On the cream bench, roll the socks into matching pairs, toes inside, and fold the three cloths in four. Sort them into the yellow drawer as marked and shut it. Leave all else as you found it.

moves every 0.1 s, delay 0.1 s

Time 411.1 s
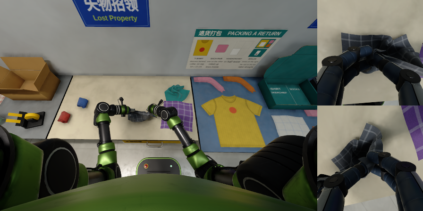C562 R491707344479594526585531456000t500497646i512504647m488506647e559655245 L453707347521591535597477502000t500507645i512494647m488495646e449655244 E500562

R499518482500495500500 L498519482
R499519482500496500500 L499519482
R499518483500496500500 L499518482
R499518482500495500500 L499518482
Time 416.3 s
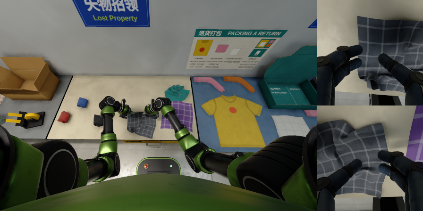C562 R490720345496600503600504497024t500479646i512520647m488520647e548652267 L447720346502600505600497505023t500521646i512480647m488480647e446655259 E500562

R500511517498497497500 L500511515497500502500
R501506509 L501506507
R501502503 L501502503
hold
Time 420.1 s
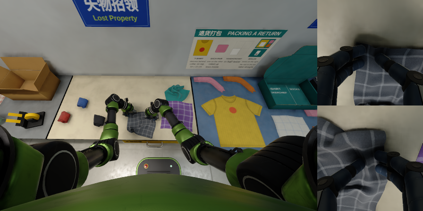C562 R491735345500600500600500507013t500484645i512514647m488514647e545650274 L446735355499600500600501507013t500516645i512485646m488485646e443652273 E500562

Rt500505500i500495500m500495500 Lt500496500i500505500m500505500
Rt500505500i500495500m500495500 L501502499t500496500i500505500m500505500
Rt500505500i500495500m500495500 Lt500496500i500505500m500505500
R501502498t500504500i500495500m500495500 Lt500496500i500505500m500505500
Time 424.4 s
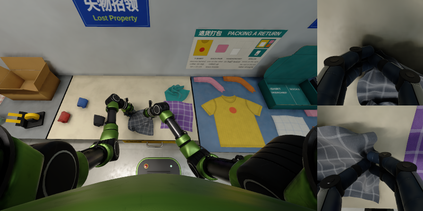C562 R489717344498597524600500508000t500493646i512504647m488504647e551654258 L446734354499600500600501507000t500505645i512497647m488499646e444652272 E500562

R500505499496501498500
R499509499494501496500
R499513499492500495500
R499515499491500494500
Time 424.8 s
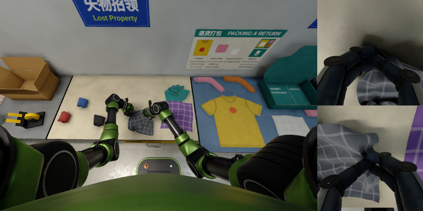C562 R488719344500598520600498507000t500493646i512504647m488504647e550654260 L446734355499600500600501507000t500505645i512497647m488499646e444652272 E500562

R498515499490500494500
R497515499491500494500
R495515498493501495500
R494514498495501496500
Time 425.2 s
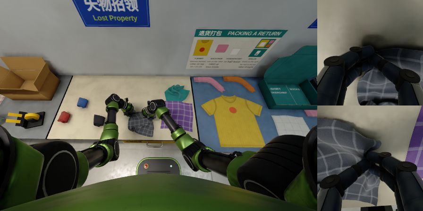C562 R488725344508599509599492507000t500493646i512504647m488504647e546652267 L446734354499600500600501507000t500505645i512497647m488499646e444652272 E500562

R492513497496500497500
R491513497497500498500
R491512498498500498500
R492510498498501499500
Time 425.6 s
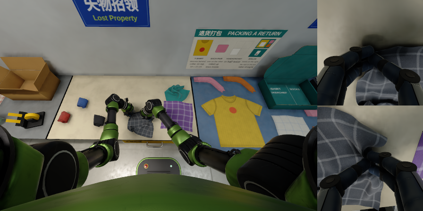C562 R485730343512599503599488508000t500493646i512504647m488504647e542650272 L446734354499600500600501507000t500505645i512497647m488499646e444652272 E500562

R494508498
R497504498499500500500
R499501499t500518491
hold
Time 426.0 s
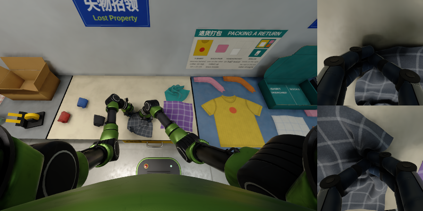C562 R483733342513599501599487507000t500493646i512504647m488504647e539649275 L446734354499600500600501507000t500505645i512497647m488499646e444652272 E500562

hold
hold
hold
hold
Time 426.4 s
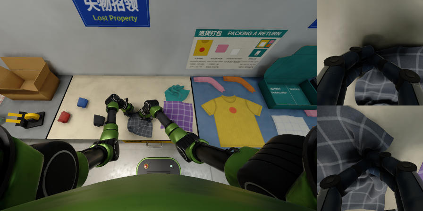C562 R483733342513599501599487507000t500493646i512504647m488504647e539649275 L446734354499600500600501507000t500505645i512497647m488499646e444652272 E500562

R502499499i500487493m500487493
R503499499t500511494i500493496m500493496
R504499499t500497498i500506499m500506499
R504499499t500488500i500514500m500514500
R503498499t500486500i500516500m500516500
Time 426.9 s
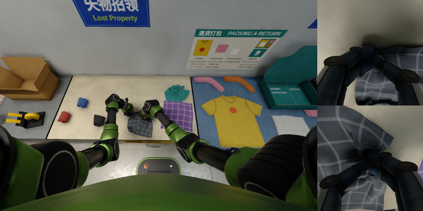C562 R483733342513599501599487507000t500493645i512505646m488505646e539649275 L446734354499600500600501507000t500505645i512497647m488499646e444652272 E500562

R503498499
R503498499i500506500m500506500
R504498499i500501500
R504498499
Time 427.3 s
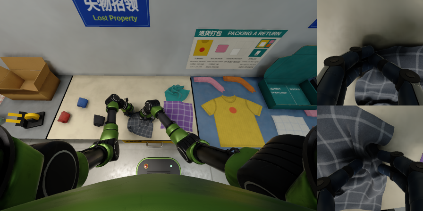C562 R484733342513599501599487507023t500479645i512520646m488520646e540649274 L446734354499600500600501507000t500505645i512497647m488499646e444652272 E500562

R504497499
R503494499
R503490499
R503484499
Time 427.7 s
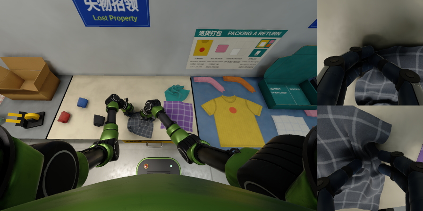C562 R485732342513599501599487507024t500479645i512519646m488520646e541650273 L446734354499600500600501507000t500505645i512497647m488499646e444652272 E500562

R503480501
R505479505500500502500
R508481511500500505500
R511485516499500508500
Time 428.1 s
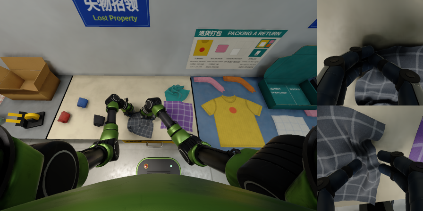C562 R486726343513599501599487507024t500479645i512519646m488520646e542650272 L446734354499600500600501507000t500505645i512497647m488499646e444652272 E500562

R512489518499500509500
R510493517499500508500
R508495513500500506500
R505497508
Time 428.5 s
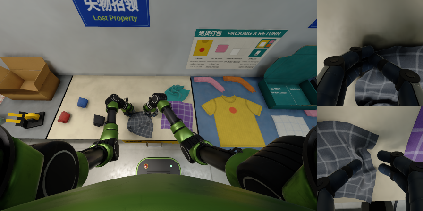C562 R490722349503600500600497507024t500479645i512519646m488520646e544650274 L446734354499600500600501507000t500505645i512497647m488499646e444652272 E500562

hold
hold
hold
R500502500500503500500t500499500i500501500
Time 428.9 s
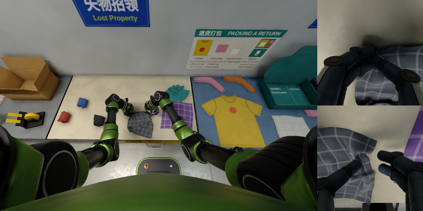C562 R491721351500600500600500508024t500479645i512519646m488520646e545650275 L446734354499600500600501507000t500505644i512497647m488499645e444652272 E500562

R499504501500507500500t500503499i500497499m500497499
R497508503500512500500t500501500i500499500m500499500
R496510504500515500500t500505499i500496499m500496499
R496512505500517501500t500510497i500493498m500493498
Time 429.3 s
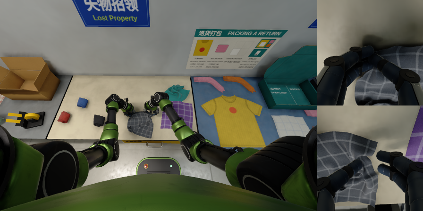C562 R490723352500600500600500498021t500480645i512518646m488518646e544650275 L446734354499600500600501507000t500505644i512497647m488499646e444652272 E500562

R496512505500518501500t500500501i500501501m500501501
R496513505501519500500
R496512505501518500500
R497514504501513500500t500497501
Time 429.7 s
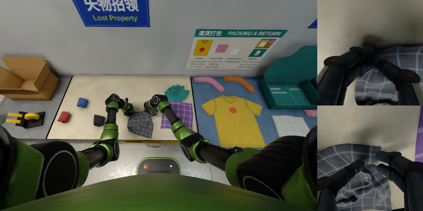C562 R488728354500600499597500476018t500482645i512517646m488518646e544649275 L446734354499600500600501507000t500505644i512497647m488499646e444652272 E500562

R498515503500508500500
R498515502500504500500
R499512501
hold
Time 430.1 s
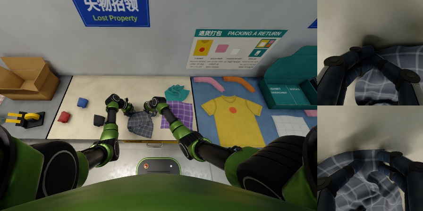C562 R487733355500600499594500466021t500480645i512518647m488519647e542649277 L446734354499600500600501507000t500505644i512497647m488499646e444652272 E500562

R500503499
hold
hold
R501500499
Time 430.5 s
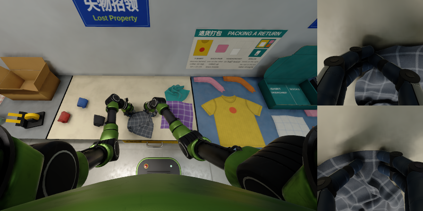C562 R487734356500600500594500466021t500480645i512518647m488519647e542648278 L446734354499600500600501507000t500505644i512497647m488499645e444652272 E500562

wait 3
R501501499
hold
hold
Ri500501500
hold
hold
Rt500505500i500495500m500495500
R500502499
Rt500505500m500495500
R501501499t500505500i500495500m500495500
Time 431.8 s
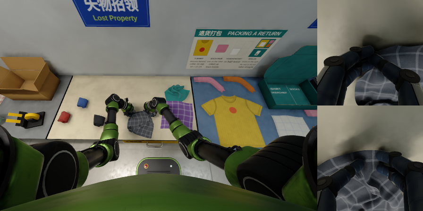C562 R487734356500600500594500466015t500484645i512516647m488516647e542648278 L446734354499600500600501507000t500505644i512497647m488499645e444652272 E500562

Rt500505500i500495500m500495500
Ri500495500
Rt500504500i500495500m500495500
Rt500504500i500495500m500496500
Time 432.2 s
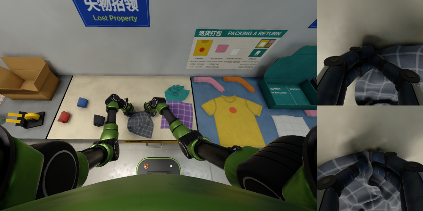C562 R487735356500600500594500466004t500489645i512510646m488510646e542648278 L446734354499600500600501507000t500505644i512497647m488499645e444652272 E500562

R501502498t500504500i500495500m500496500
Rt500504500i500495500m500496500
R501501498t500503500i500495500m500495500
Rt500500499i500494500m500495500
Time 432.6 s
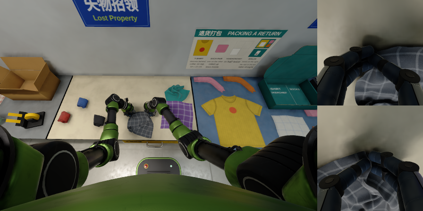C562 R487734356500600500594500466000t500492646i512506647m488506647e542648278 L446734355499600500600501507000t500505644i512497647m488499645e444652272 E500562

Rt500500499i500494499m500494499
Rt500506498i500495498m500496498
Rt500513495i500492496m500493496
Rt500519492i500488494m500489494
Rt500519491i500487493m500489494
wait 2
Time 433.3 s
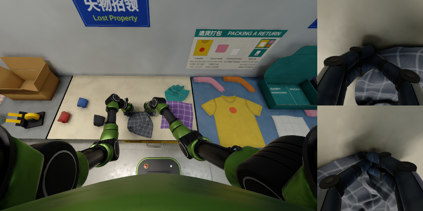C562 R487734356500600500594500466000t500492646i512505647m488503646e542648278 L446734354499600500600501507000t500505644i512497647m488499645e444652272 E500562

hold
hold
hold
hold
R501502499
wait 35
R501497497501497500500 L500495499501501500500
R502491496503494499500 L501489499503502500500
R502482495505490499500 L501482498505504500500
R502475494506487499500 L501476497506505500500
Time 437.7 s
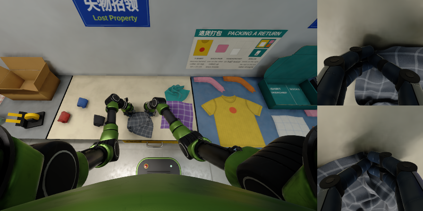C562 R487734355500600501595500469000t500493646i512505647m488503646e542649277 L446733354499600501600501506000t500505644i512497647m488499645e444652271 E500562

R502471493507485499500 L501473497507505500500
R502471493507485499500 L501472498507505500500
R503471496507486499500 L502472499507504500500
R503471497506488499500 L502472500506504500500
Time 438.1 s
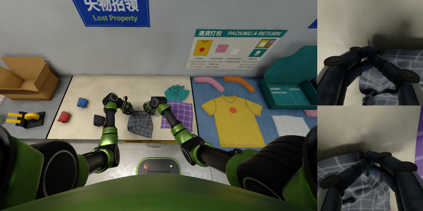C562 R488724354501600509599501485000t500493646i512505647m488503646e545651271 L447724354500600509600500500000t500505644i512497647m488499645e445653265 E500562

R503471499505492499500 L502472501506503500500
R503471499505497499500 L502471502505502500500
R504471500505500499500 L502471502505501500500
R504471501505501500500 L503471502505500500500
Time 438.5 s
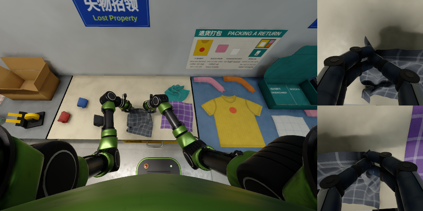C562 R489714353500599516600500496000t500493646i512505647m488503646e547652267 L447714355500599516600500496000t500505644i512497647m488499645e445654261 E500562

R504471502505500500500 L503471502504500499500
R504471503505500500500 L503471503504501499500
R504471503504500499500 L502471505504501500500
R504472504504501499500 L503472505505501500500
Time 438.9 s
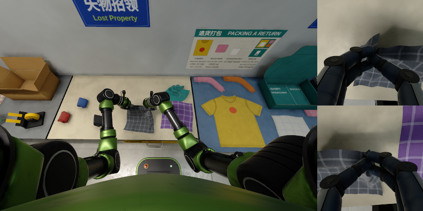C562 R490704354501597523600500496000t500493646i512505647m488503646e548653265 L448704356501598522600500496000t500504644i512497646m488499646e446654260 E500562

R503472506504501500500 L503472507504500500500
R503473508504501500500 L503473508504500500500
R504473510 L503473511
R504474512 L503474512502500500500
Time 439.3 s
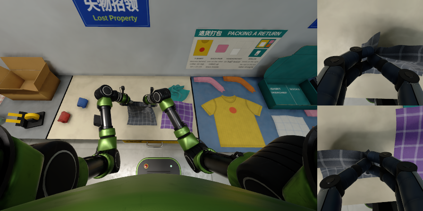C562 R491694357501596527600500495000t500493646i512505647m488504646e548653265 L449694359501596527600500495000t500504644i512497646m488499646e446654261 E500562

R504474514501500500500 L503474514
R504475515 L503475515501500500500
R504476515501500500500 L504475516
R504475515502500500500 L504476515501500500500
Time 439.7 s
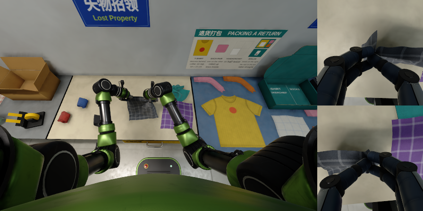C562 R492685362501596529600500495000t500493646i512505647m488503646e547652269 L449685364501596529600500495000t500504644i512497646m488499646e445653266 E500562

R504476515 L504476515502500500500
R504476515 L503476515
R504480513501500500500 L503479513
R503484510 L502484510
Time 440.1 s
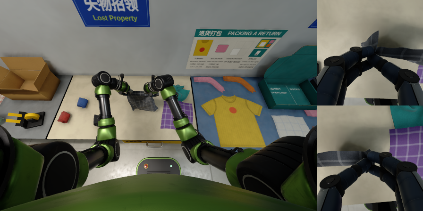C562 R494677367501595530600500495000t500493646i512505647m488504646e545650275 L451677370501595530600500495000t500504644i512497646m488499646e444652272 E500562

R502491505 L502491505
L501495501
hold
hold
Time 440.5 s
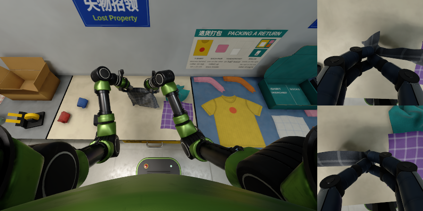C562 R494673370501595531600500495000t500493646i512505647m488503646e544649277 L451673372501595530600500495000t500504644i512497646m488499646e444651276 E500562

hold
hold
hold
hold
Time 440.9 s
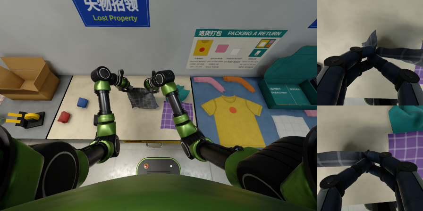C562 R494673370501595531600500495000t500493646i512505647m488503646e544649277 L451673372501595530600500495000t500504644i512497646m488499646e444651276 E500562

hold
hold
hold
hold
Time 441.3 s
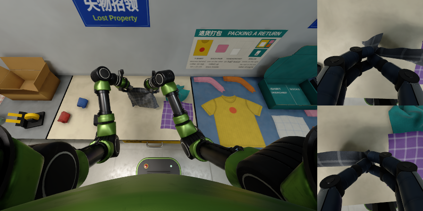C562 R494673370501595531600500495000t500493646i512505647m488503646e544649277 L451673372501595530600500495000t500504644i512497646m488499646e444651276 E500562

hold
hold
hold
hold
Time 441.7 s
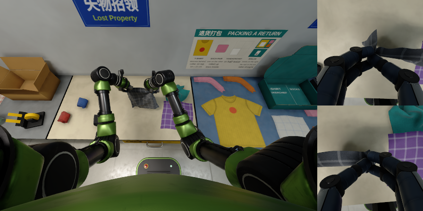C562 R494673370501595531600500495000t500493646i512505647m488503646e544649277 L451673372501595530600500495000t500504644i512497646m488499646e444651276 E500562

hold
hold
hold
hold
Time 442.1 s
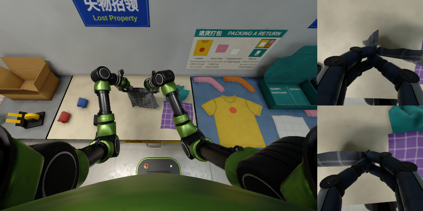C562 R494673370501595531600500495000t500493646i512505647m488503646e544649277 L451673372501595530600500495000t500504644i512497646m488499646e444651276 E500562

hold
hold
hold
hold
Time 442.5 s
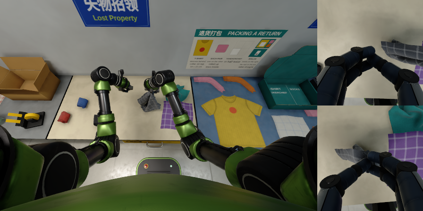C562 R494673370501595531600500495000t500493646i512505647m488504646e544649277 L451673372501595530600500495000t500504644i512499646m488499646e444651276 E500562

Lt500492496i500506497m500505497
hold
hold
Lt500494498i500505498m500504498
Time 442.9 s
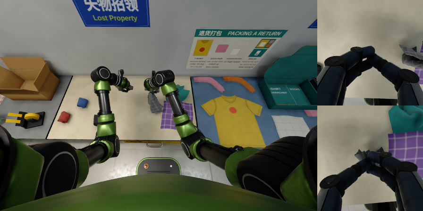C562 R494673370501595531600500495000t500493646i512505647m488504646e544649277 L451673372501595530600500495000t500504644i512498646m488498646e444651276 E500562

Lt500499500i500501500m500501500
Lt500501500i500499500m500499500
Lt500501500m500499500
hold
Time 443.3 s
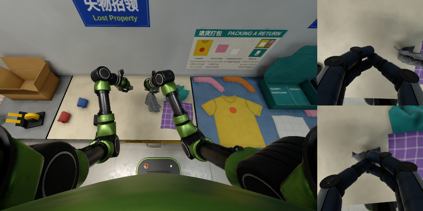C562 R494673370501595531600500495000t500493646i512505647m488504646e544649277 L451673372501595530600500495000t500505645i512497647m488497646e444651276 E500562

Lt500498499i500501499m500501500
hold
Li500502499
hold
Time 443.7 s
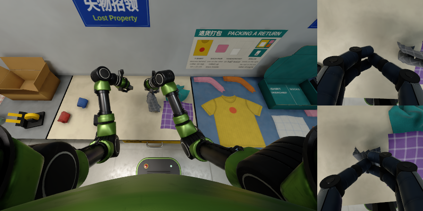C562 R494673370501595531600500495000t500493646i512505647m488504646e544649277 L451673372501595530600500495000t500505644i512497646m488497646e444651276 E500562

Lm500502499
hold
hold
hold
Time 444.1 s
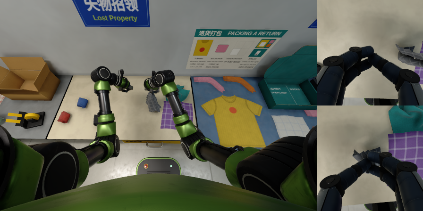C562 R494673370501595531600500495000t500493646i512505647m488504646e544649277 L451673372501595530600500495000t500505644i512497646m488497646e444651276 E500562

hold
hold
hold
hold
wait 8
